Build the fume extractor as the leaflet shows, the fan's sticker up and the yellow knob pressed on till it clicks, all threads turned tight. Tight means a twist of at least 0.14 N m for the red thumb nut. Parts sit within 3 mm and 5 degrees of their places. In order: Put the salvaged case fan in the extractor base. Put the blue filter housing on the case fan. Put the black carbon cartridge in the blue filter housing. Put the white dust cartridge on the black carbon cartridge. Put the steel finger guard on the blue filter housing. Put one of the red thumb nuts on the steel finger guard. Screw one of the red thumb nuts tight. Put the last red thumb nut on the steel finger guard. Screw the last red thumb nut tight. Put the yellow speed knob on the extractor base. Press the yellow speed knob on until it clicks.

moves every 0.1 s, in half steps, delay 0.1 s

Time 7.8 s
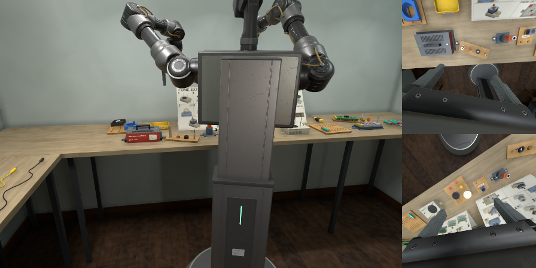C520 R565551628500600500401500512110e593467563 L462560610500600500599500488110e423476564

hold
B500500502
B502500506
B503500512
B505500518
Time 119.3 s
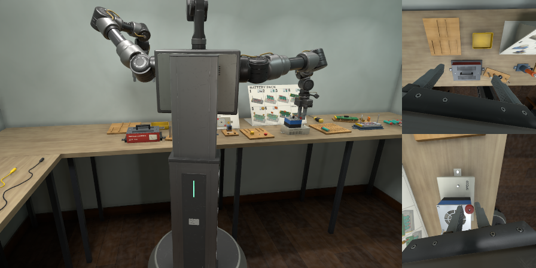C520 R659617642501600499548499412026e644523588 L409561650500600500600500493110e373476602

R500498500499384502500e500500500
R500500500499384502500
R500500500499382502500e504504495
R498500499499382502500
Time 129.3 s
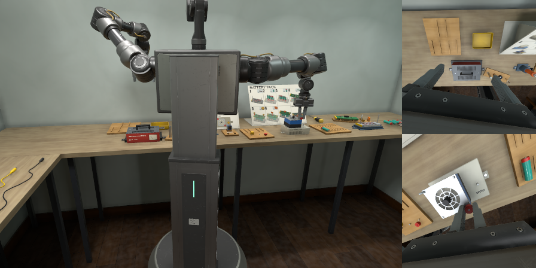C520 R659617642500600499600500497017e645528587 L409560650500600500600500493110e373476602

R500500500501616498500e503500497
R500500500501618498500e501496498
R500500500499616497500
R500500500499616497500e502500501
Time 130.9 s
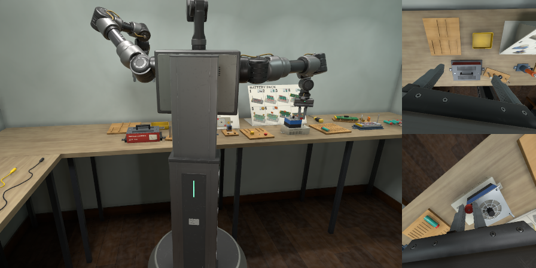C520 R659617642500600499405501531017e645528587 L409561650500600500600500493110e373476602

R501498503501616498500
R501498503501608498510e502500501
R501498503501572498509
hold
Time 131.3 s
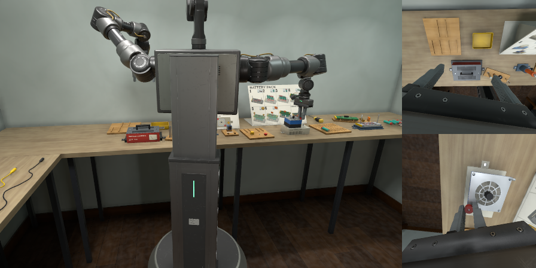C520 R659617642500600499458501591017e645529587 L409560650500600500600500493110e373476602

R501500498
R501500498500492500500
R501500498500454500500
R500500500500412500500
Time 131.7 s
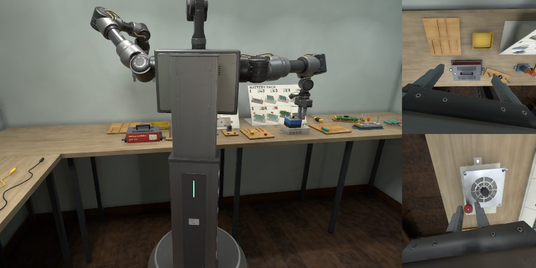C520 R659617642500600499468501595026e645529587 L409561650500600500600500493110e373476602

R498500499500388500500
R498500499499382502500e499484502
R500500500499384502500
R500500500500384500500
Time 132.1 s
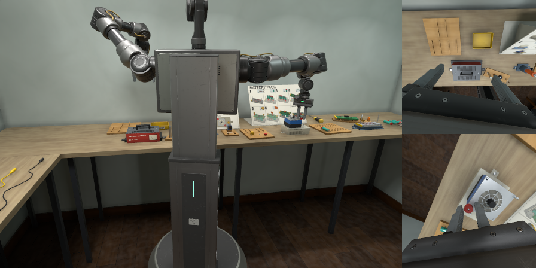C520 R659617642500600499414501550026e645527587 L409560650500600500600500493110e373476602

R500500500500384500500
R500498500499384502500
R500498500499384502500
R500500500500384500500
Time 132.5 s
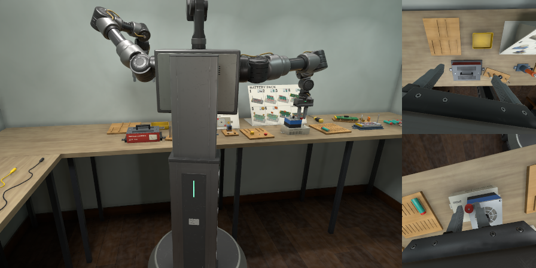C520 R659617642500600499404500471026e645525588 L409560650500600500600500493110e373476602

R500500500500384500500e501496498
R500500500500384500500
R500500500500384500500e500502500
R500498500500384500500
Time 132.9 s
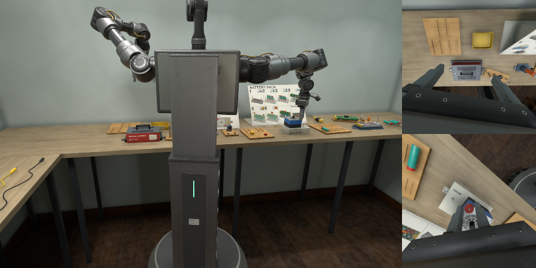C520 R659617642500600499449500414026e645523588 L409561650500600500600500493110e373476602

R501500498497384501500e499502502
R500500500497382501500
R498500499499384502500e500504500
R500498500502384501500
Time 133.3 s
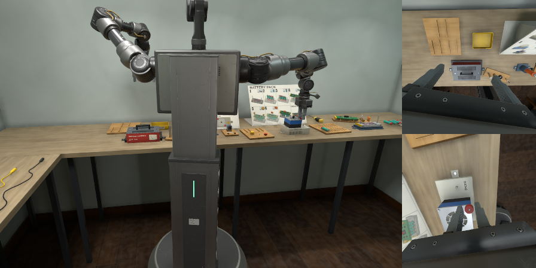C520 R659617642501600498538498408026e644523588 L409561650500600500600500493110e373476602

R501500498500384500500e505506493
R500500500500382500500
R500502500499384502500
R500500500499382502500e500500500
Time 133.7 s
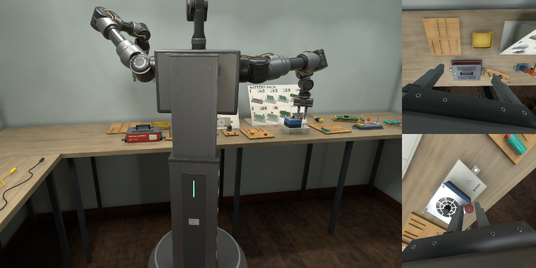C520 R659616642501600499594499466026e645524588 L409560650500600500600500493110e373476602

R500498500499384502500
R501500498500384500500e501500498
R500498500500382500500e500502500
R498500499499382502500
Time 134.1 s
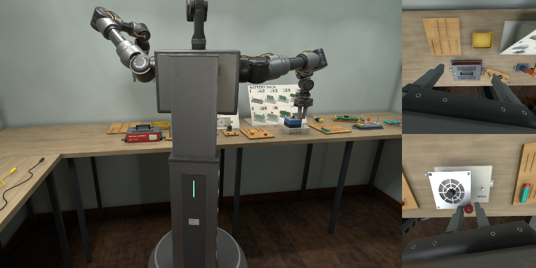C520 R659617642501600499588500547026e645523588 L409561650500600500600500493110e373476602

R500500500499384502500
R499500502500390500500
R500498500500432500500
R500498500500474500500
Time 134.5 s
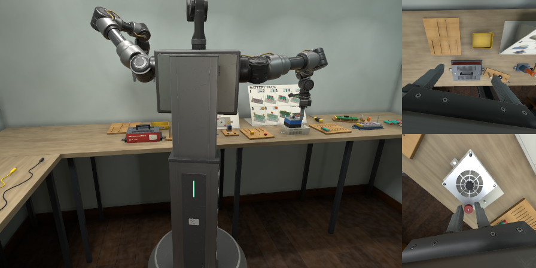C520 R659617642501600499526501597026e644522588 L409560650500600500600500493110e373476602

hold
R500500500500500500473
hold
hold
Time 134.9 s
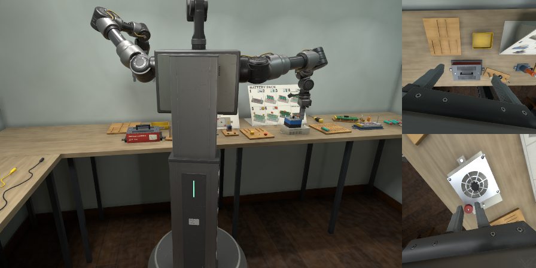C520 R659616642501600499514501599026e644522588 L409560650500600500600500493110e373476602

hold
hold
hold
R500500500500546500500
R500500500500592500500
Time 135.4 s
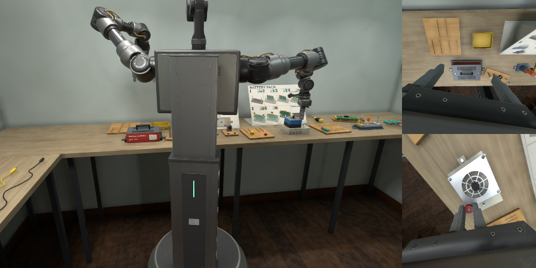C520 R659616642501600499514501599017e644522588 L409560650500600500600500493110e373476602

R500500500501616498500
R500500500501618498500
R500500500501616498500
R499500502501616498500
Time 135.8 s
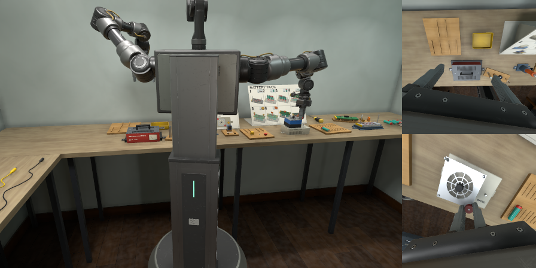C520 R659617642500600499577501564017e645525588 L409560650500600500600500493110e373476602

R499500502501616498500
R499500502501616498500
R500500500501616498500e502508496
R500500500501616498500e501494498
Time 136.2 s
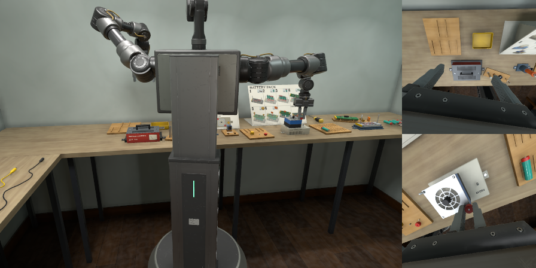C520 R659617642500600499599500486017e645528587 L409560650500600500600500493110e373476602

R500500500502616496500
R500500500501616498500e501496498
R500500500501618498500
R499500502501616498500
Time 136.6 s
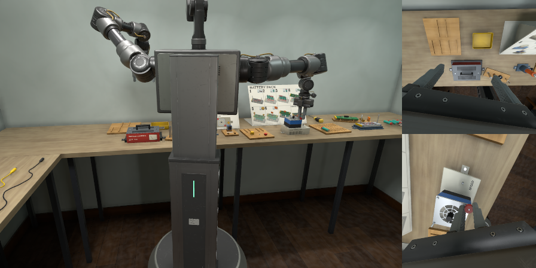C520 R659617642500600499557499418017e646528587 L409560650500600500600500493110e373476602

R499500502501616498500e498500504 Le501500498
R499500502500616500500
R499500502500616500500e497496503
R500500500501618498500
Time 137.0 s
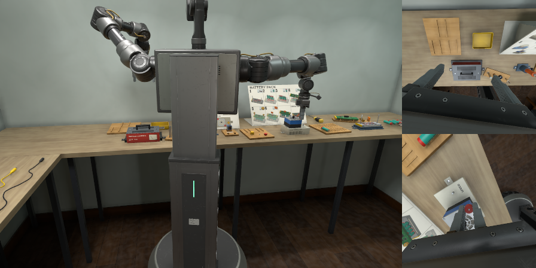C520 R659617642500600499478499402017e646528587 L409560650500600500600500493110e373476602

R500500500501616498500e501496498
R500500500501616498500
R499500502501618498500e499500502
R499500502501618498500e499496502
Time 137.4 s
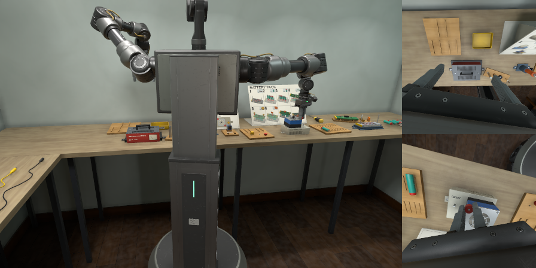C520 R659617642501600499413500451017e645528587 L409560650500600500600500493110e373476602

R499500502501616498500
R499498502501616498500e500496500
R500498500501618498500
R500498500501618498500
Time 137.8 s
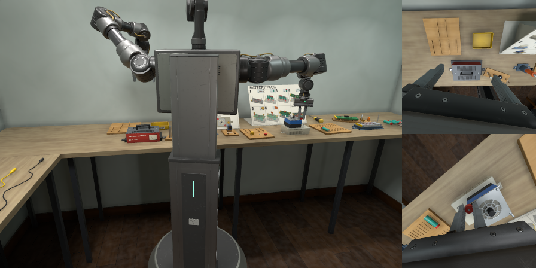C520 R659617642500600499405501531017e645528587 L409560650500600500600500493110e373476602

R500498500501618498500
R499498502501608498510
R499498502501570498509e500500500
R500498500501528498500
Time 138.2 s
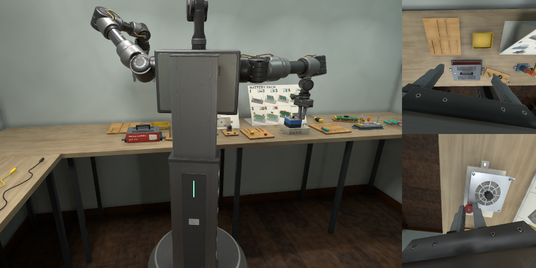C520 R659617642500600499458501591019e646531587 L409560650500600500600500493110e373476602

hold
R501502498500492500500
R500502500500454500500
R500500500500412500500
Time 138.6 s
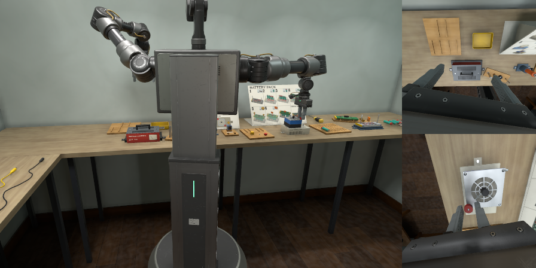C520 R659616642501600499468501595026e646530587 L409560650500600500600500493110e373476602

R500498500499388502500
R500498500499384502500
R500500500499382502500e498484504
R500500500500384500500
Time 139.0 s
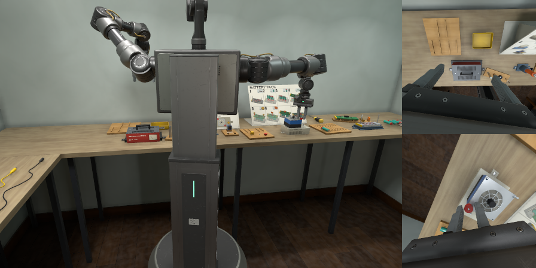C520 R659616642500600499420501560026e645529587 L409560650500600500600500493110e373476602

R500500500500384500500
R498500499500384500500
R500500500499384502500e495482507
R500500500499384502500
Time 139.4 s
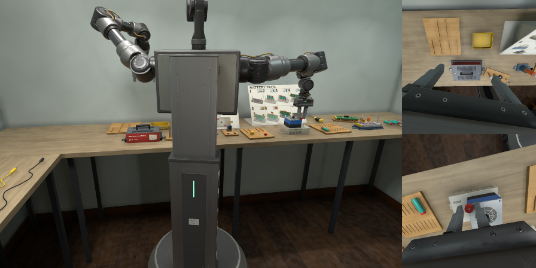C520 R659617642501600499404500470026e645526587 L409560650500600500600500493110e373476602

R500498500500382500500e500494500
R500498500500384500500
R501500498500384500500e501500498
R500502500500384500500
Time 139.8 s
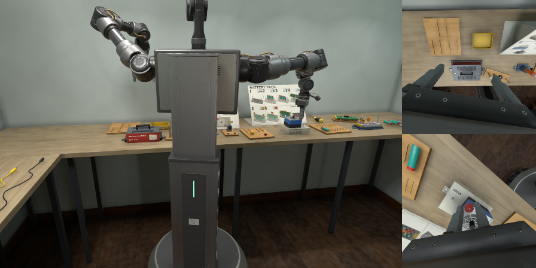C520 R659616642500600499458499409026e645524588 L409560650500600500600500493110e373475602

R500500500500384500500e500506500
R500498500499382502500
R501500498499384502500e500500500
R500500500500384500500
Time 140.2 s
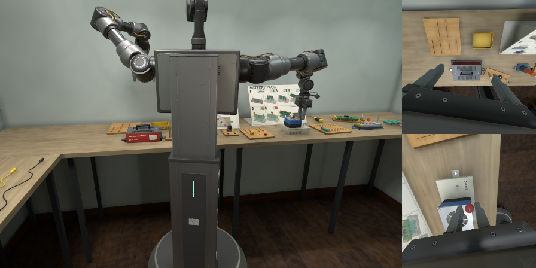C520 R659617642500600499538499408026e645524588 L409560650500600500600500493110e373476602

R500500500500384500500e500502500
R498498499500384500500
R501500498499384502500e500504500
R500500500499384502500
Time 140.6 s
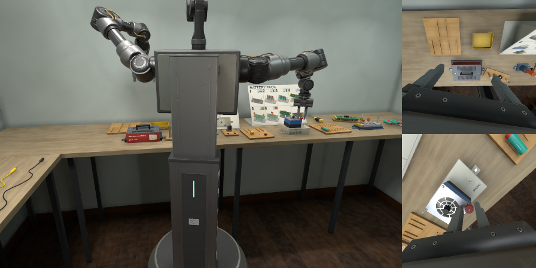C520 R659617642501600499590499457026e645524588 L409560650500600500600500493110e373476602

R500500500500384500500e500502500
R499498502500384500500
R501500498499384502500e499502502
R500500500499384502500
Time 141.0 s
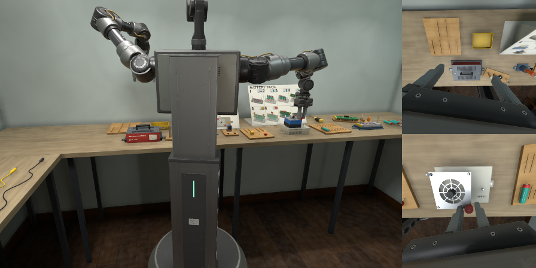C520 R659617642501600499588500547026e645523588 L409560650500600500600500493110e373476602

R498500499499382502500
R497498501500392500500
R500500500500430500500
R501500498500472500500
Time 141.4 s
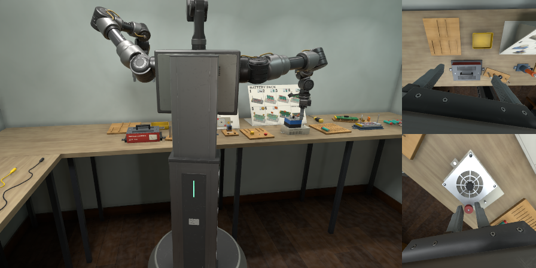C520 R659617642501600499526501596026e644522588 L409560650500600500600500493110e373476602

R501500498
R500500500500500500473
hold
R500500500
hold
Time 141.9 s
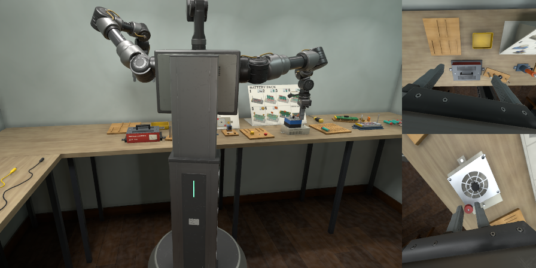C520 R659617642501600499514501599026e644522588 L409560650500600500600500493110e373476602

hold
hold
hold
hold
hold
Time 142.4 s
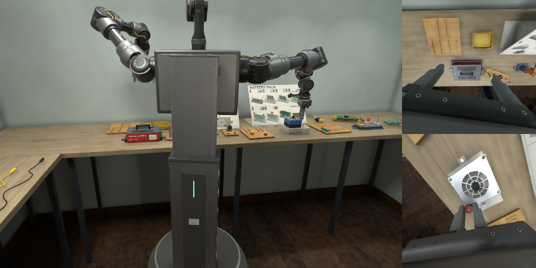C520 R659617642501600499514501599018e644522588 L409560650500600500600500493110e373476602

hold
R500500500500544500500
R500500500500588500500
R500500500501610498500
R500500500501610498500
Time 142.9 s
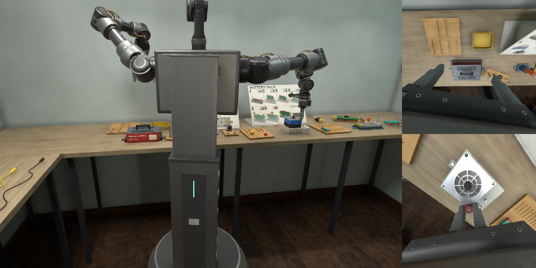C520 R659617642500600499551501586018e644523588 L409560650500600500600500493110e373476602

R500500500501610498500
R500500500501610498500
R500500500501612498500
R500498500501610498500
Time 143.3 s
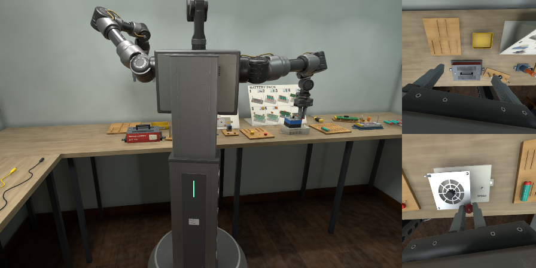C520 R659617642500600499597500524018e645526587 L409560650500600500600500493110e373476602

R500498500501610498500
R500498500501610498500e501500498
R500498500501610498500
R500498500501610498500e501496498
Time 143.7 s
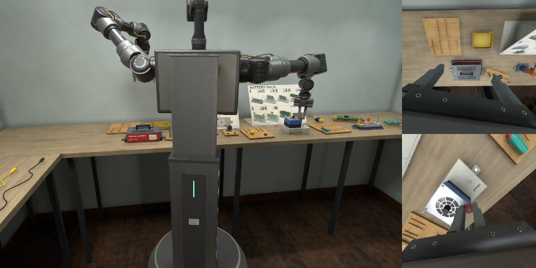C520 R659617642500600499590500457018e645528587 L409560650500600500600500493110e373476602

R500498500501610498500
R500498500499612497500e502498501
R500498500499612497500e498494504
R500498500499612497500
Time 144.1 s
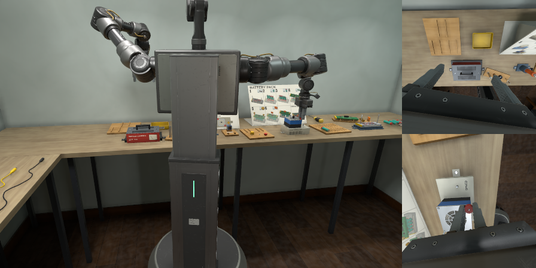C520 R659617642500600499523499403018e646528587 L409560650500600500600500493110e373476602

R499498502501610498500e500498500
R499498502501610498500
R499498502501612498500e502500501
R499498502500614500500e498494504
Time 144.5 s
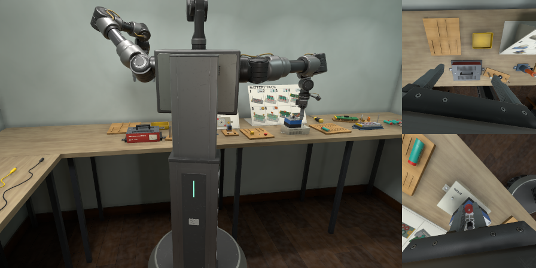C520 R659617642501600499448499414019e646528587 L409560650500600500600500493110e373476602

R500500500500612500500
R500500500501612498500e501502498
R500500500501612498500e501498498
R500500500501604498500
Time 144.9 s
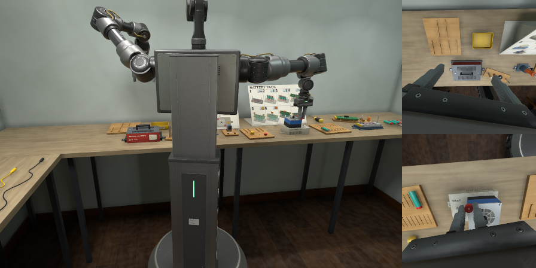C520 R659617642501600499403501477018e645528587 L409561650500600500600500493110e373476602

R500500500500568500500
hold
R499500497500506500500
hold
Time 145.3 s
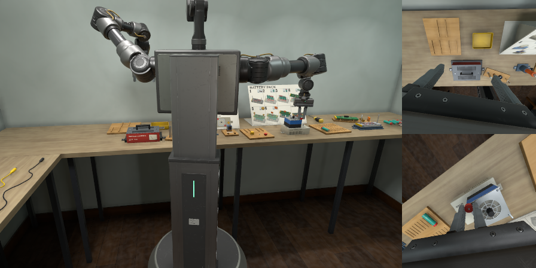C520 R659617642500600499401501516018e645529587 L409560650500600500600500493110e373476602

hold
R498500499500500500514
hold
hold
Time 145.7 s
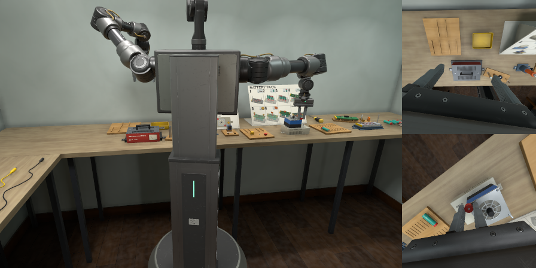C520 R659617642500600499401501517027e645529587 L409560650500600500600500493110e373476602

hold
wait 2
R496472498e502478494
R486446496500498500500e506460485
R453440487502496501500e510452472
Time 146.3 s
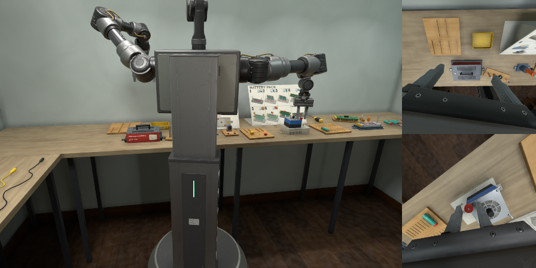C520 R659615642501600499401501517032e646527587 L410560650500600500600500493110e373476602

R420456478500492500500e511466468
R401470472500490500500e510476470
R395482471499488502500e506478481
R394494469499488502500e502486490
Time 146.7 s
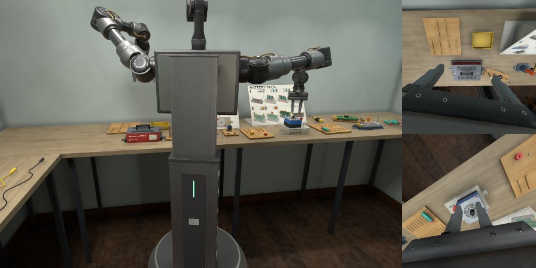C520 R645605638501600500401501512032e648520581 L409560650500600500600500493110e373476602

R394500469499490502500e497492501
R394506469499490502500e496500509
R393512471499490502500e491500522
R395528471499490502500
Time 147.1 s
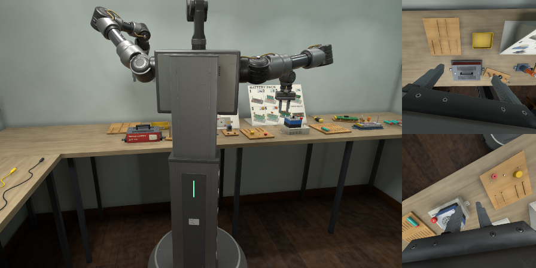C520 R624605632501600500400501504032e648517580 L409560650500600500600500493110e373476602

R405542473499490502500
R424558479499492502500
R445568486499494502500
R469562491
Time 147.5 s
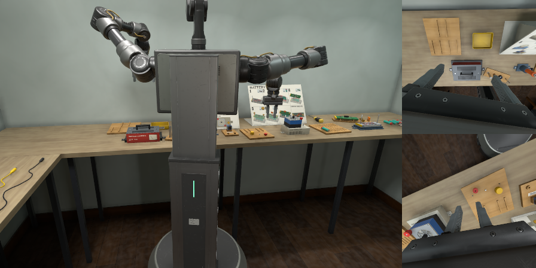C520 R605613626501600500400501498032e644520588 L409561650500600500600500493110e373476602

R487546495
R496530498
R498522499
R500514500502498501500
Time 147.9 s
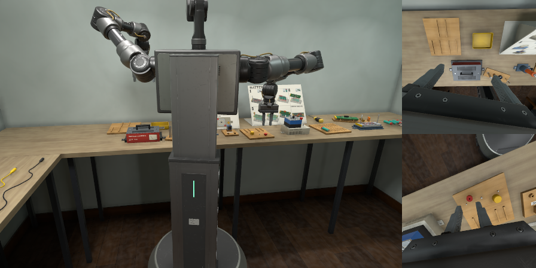C520 R600623625500600499400500497032e642526592 L409560650500600500600500493110e373476602

R500510500
R500506500
R500504500
hold
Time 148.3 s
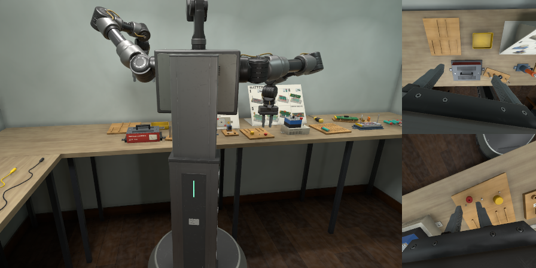C520 R600625625500600500400500496032e642527592 L409560650500600500600500493110e373476602

hold
hold
R498522499
R498542499500502500500
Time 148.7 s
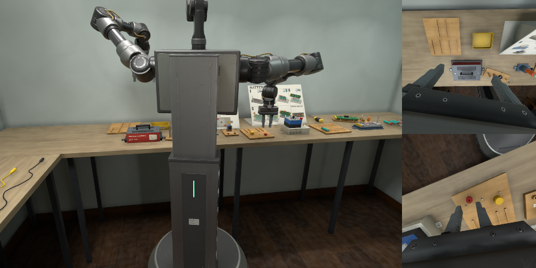C520 R600626625500600500400500496032e642528592 L409560650500600500600500493110e373476602

R499552497
R500544500
R500534500
R500524500500500500500
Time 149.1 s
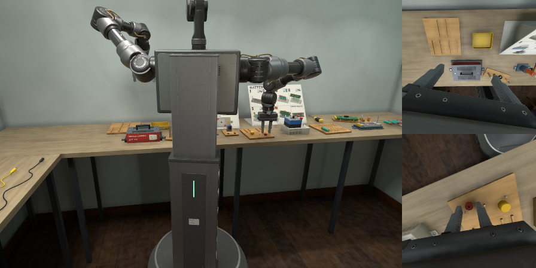C520 R600635625500600500400500496032e641533594 L409560650500600500600500493110e373476602

hold
R500504500
hold
R500500500500500500468
hold
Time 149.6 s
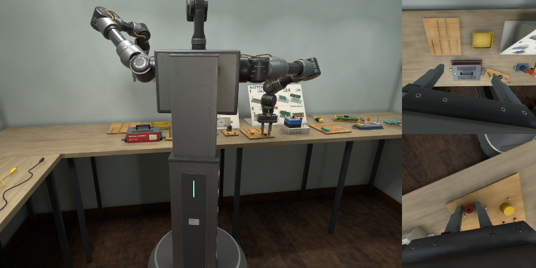C520 R600638625500600500400500496032e641535595 L409560650500600500600500493110e373476602

hold
hold
hold
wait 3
R500484500
